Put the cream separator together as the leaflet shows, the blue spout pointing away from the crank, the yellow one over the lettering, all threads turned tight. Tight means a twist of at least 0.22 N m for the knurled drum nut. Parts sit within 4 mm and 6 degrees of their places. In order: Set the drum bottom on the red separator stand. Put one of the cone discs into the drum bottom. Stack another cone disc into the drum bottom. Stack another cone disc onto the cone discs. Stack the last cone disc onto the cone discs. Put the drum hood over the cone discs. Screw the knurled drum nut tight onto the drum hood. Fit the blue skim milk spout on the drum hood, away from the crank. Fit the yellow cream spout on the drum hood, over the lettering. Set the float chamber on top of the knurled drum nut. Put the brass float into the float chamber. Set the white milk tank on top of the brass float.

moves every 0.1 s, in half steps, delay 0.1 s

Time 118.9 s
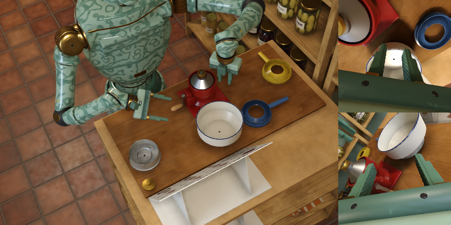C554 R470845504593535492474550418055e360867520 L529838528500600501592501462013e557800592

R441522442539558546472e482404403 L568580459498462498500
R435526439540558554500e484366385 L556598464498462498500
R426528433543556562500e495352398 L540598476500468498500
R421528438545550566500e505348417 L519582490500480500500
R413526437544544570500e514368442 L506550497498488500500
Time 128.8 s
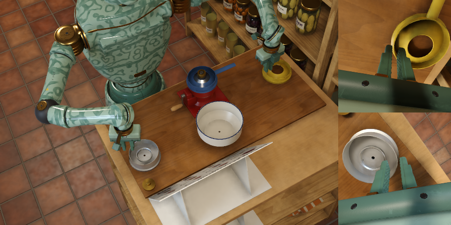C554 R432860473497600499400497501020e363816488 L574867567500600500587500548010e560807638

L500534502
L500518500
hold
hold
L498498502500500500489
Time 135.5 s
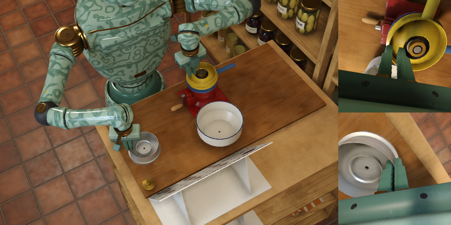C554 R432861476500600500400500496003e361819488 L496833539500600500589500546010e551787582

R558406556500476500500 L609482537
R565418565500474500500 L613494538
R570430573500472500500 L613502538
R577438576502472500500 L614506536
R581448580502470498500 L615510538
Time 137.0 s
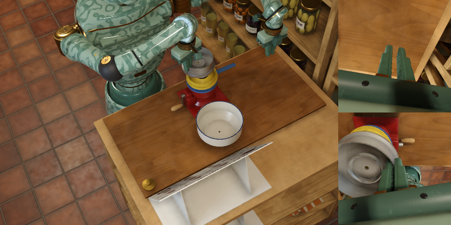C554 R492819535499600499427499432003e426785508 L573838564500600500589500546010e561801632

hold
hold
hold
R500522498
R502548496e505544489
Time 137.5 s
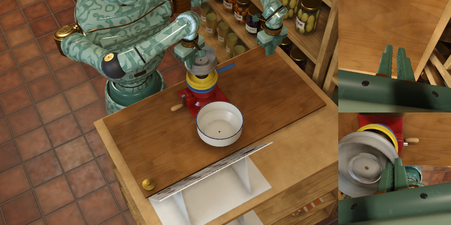C554 R493819536500600500428500431003e429784510 L573838564501600500589500546010e561801632

R502558496
R500556500
R498544502
R498528502
R498512500
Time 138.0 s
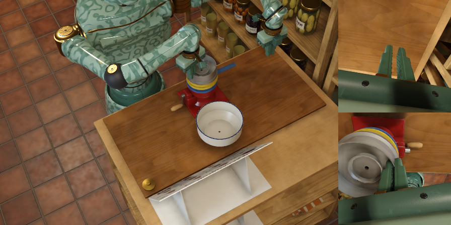C554 R494833536500600500428500431003e429795508 L573838564501600500589500546010e561801632

hold
hold
R500500500500500500511
hold
hold
hold
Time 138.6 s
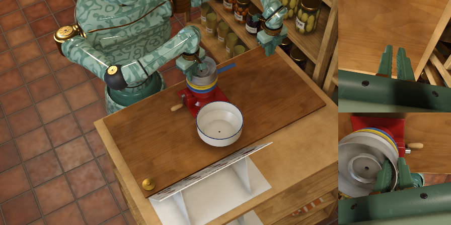C554 R494834535500600500428500431014e429797507 L573838564501600500589500546010e561801632

R498496502
R498478502
R498460498498498500500
R493458489500492500500
R487466473500484500500
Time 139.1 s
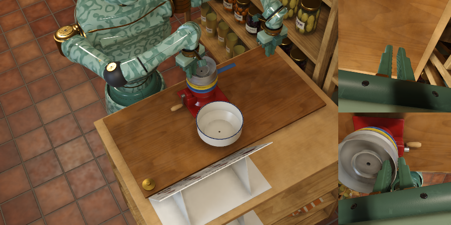C554 R494829535500600499429499430014e429793508 L573838564501600500589500546010e561801632

R472486443500466500500
R459506414500448500500
R451520399500434500500
R448526395500424500500
R448530395500416500500e435508461
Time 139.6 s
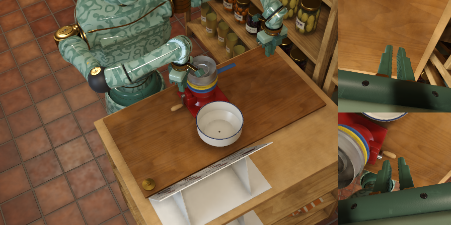C554 R484829515500600500467500406014e417789499 L573838564501600500589500546010e561801632

R449532397498412500526
R451534399498410500500
R451532401498410502500
R451532401498408502500
R451532401500408500500
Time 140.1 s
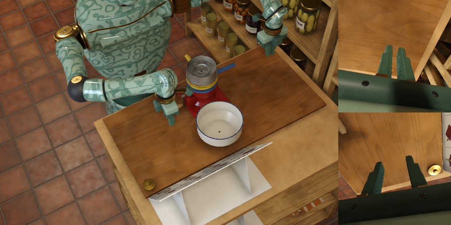C554 R469839484500600500555500417040e397790490 L573838564501600500589500546010e561801632

R451536401500408500500
R451538399498410500500
R451544401498414502500
R454550404498418502500
R456558410498424500500
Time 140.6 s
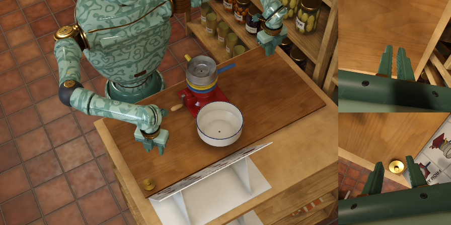C554 R457850459500600500597500477040e391792488 L573838564501600500589500546010e561801632

R461564420498434500500
R474562446498450500500
R487552473498468502500
R495530492500484502500
hold
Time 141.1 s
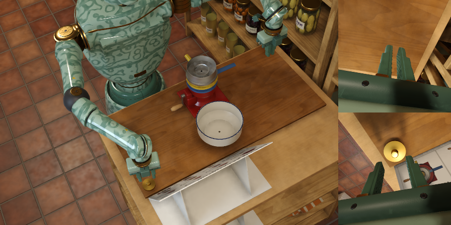C554 R450865443499600500597501524040e393801488 L573838564501600500589499546010e561801632

hold
hold
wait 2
R500522502498502498500
R500544502
R500546500
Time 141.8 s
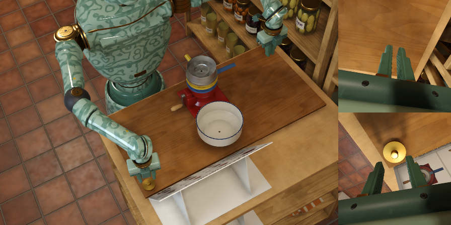C554 R450867443500600500597500524040e394803488 L573838564501600500589500546010e561801632

R500536500
R500520502
hold
hold
R500498500500500500460
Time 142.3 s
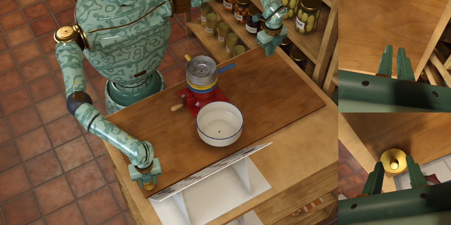C554 R450876443500600499597500524040e394808488 L573838564501600500589499546010e561801632

hold
hold
hold
hold
hold
R498488500
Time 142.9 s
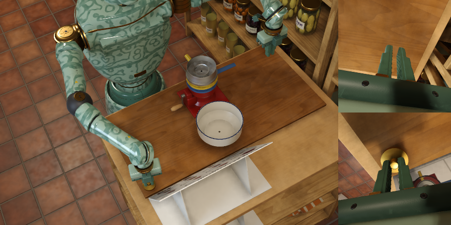C554 R451876443500600500597500524014e394808488 L573838564501600500589499546010e561801632

R498474502
R503448508
R508426515
R516408533e488454499
R526400554502500500500
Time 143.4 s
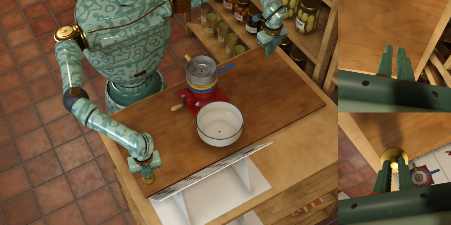C554 R452863446500600499597500524014e393801488 L573838564501600500589499546010e561801632

R536406573
R545418586
R548430595
R551440601
R554448605502500498500
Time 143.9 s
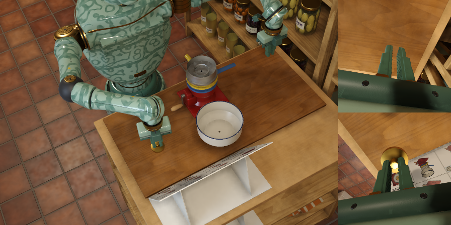C554 R463840467500600499597500524014e393788490 L573838564501600500589499546010e561801632

R556454607
R556458607
R554458609
R554458609
R554458607
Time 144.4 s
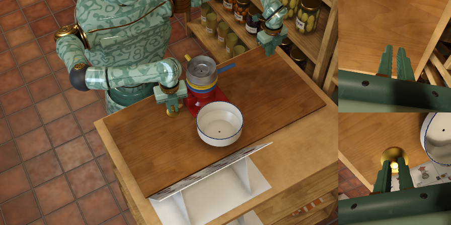C554 R478828496500600499597500524014e403780495 L573838564501600500589499546010e561801632

R554460607e563482542
R556460607502498500500e565484547
R556466609
R556470609
R554482607
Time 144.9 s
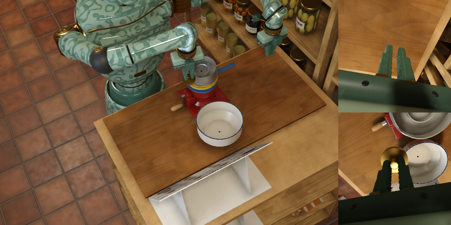C554 R493818526500600500597500525014e421774508 L573838564501600500589499546010e561801632

R549496601
R536518573
R521532542
R508524515
R500508504
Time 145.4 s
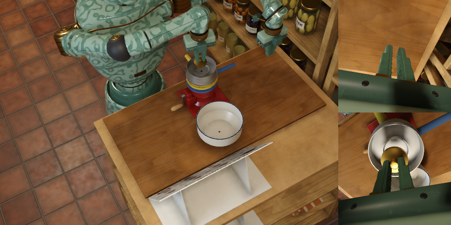C554 R503821545500600500597500525014e434775522 L573838564501600500589499546010e561801632

hold
hold
R502518498
R504536498
R502538498
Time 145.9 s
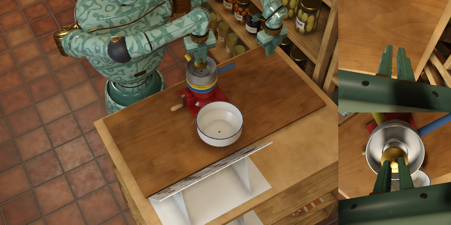C554 R503824545500600500597500525014e435776521 L573838564501600500589499546010e561801632

R500530500
R498524500
R498520500
R500512500
hold
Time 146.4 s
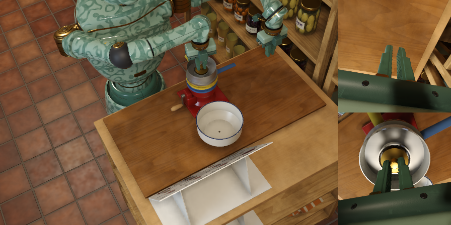C554 R503832545500600500597500525014e435781519 L573838564501600500589500546010e561801632

hold
R498500502500500500517
hold
hold
R500498500
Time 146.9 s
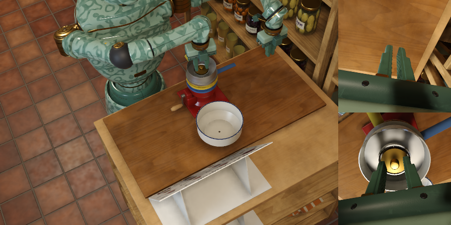C554 R503832545500600500597500525031e435781519 L573838564501600500589500546010e561801632

R500490500
R500476500
R498464496e496484504
R497454488e494482503
R494460460
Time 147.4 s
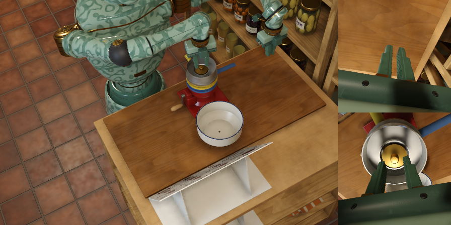C554 R503826544500600500597500525031e435779520 L573838564501600500589500546010e561801632

R492478422
R489500397
R486520387
R486536385500500500494
R486546389
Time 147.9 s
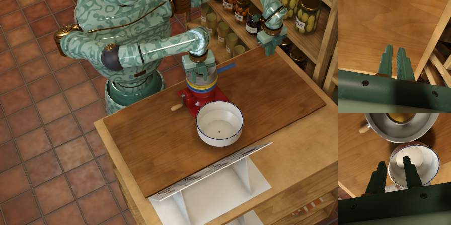C554 R501827517500600501597500525031e428779512 L573838564501600500589500546010e561801632

R489558397498502500500
R490570407
R493572430
R494564462
R497542486
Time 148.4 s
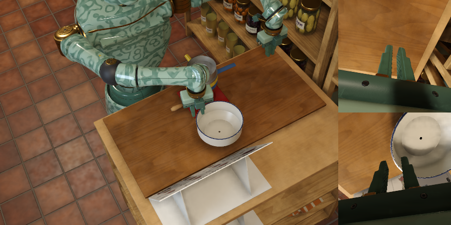C554 R498843496500600501597500524025e427788507 L573838564501600500589499546010e561801632

R500518498
hold
hold
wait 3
R498496502
hold
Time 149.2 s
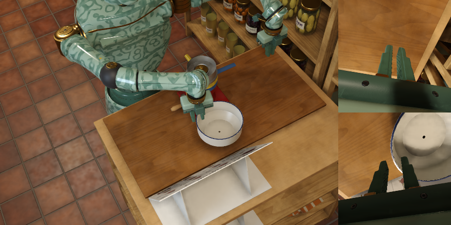C554 R498847495500600500597500524025e426792506 L573838564501600500589500546010e561801632

hold
hold
R500522496
R497546494
R498558496
R498560498498498500500
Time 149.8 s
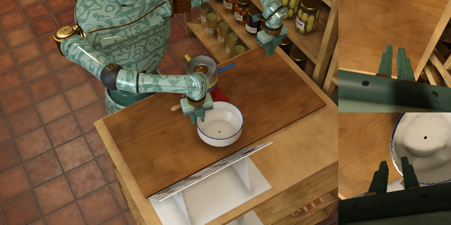C554 R498852495500600500597500524025e426794505 L573838564501600500589500546010e561801632

R498548500
R500532500
R500516500
hold
hold
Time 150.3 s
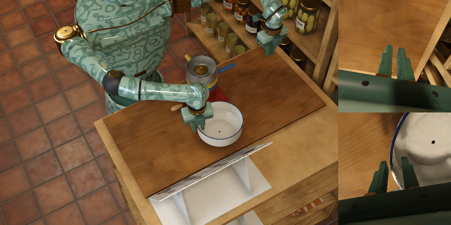C554 R498863494500600500597500525025e426801505 L573838564501600500589499546010e561801632

R498498502500500500476
hold
R500498500
hold
hold
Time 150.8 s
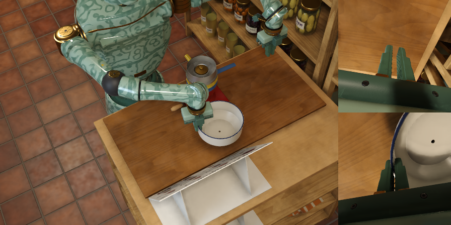C554 R498863494501600500597499524004e426801504 L573838564501600500589499546010e561801632

hold
R498490502
R498476502
R498452502
R500428502e496468500
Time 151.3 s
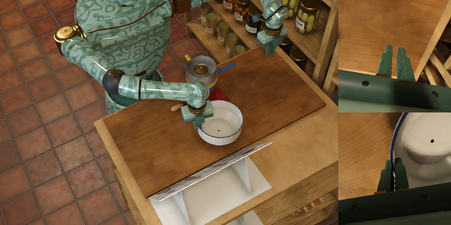C554 R498858494499600500597501525004e427798505 L573838564501600500589500546010e561801632

R500406500
R502394502
R503388506
R501390510
R500392516
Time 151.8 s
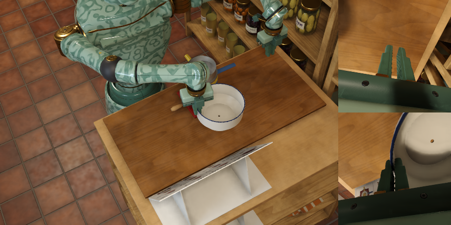C554 R498833495499600500597501525004e427786508 L573838564501600500589500546010e561801632

R501394524
R502398538
R502406554
R502428576
R502450590
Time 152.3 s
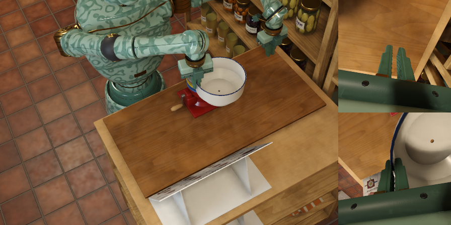C554 R499807505499600499597501525004e430771519 L573838564501600500589500546010e561801632

R501476600502500500500
R501494606
R502504608
R501508604e506508503
R499512585e508512501
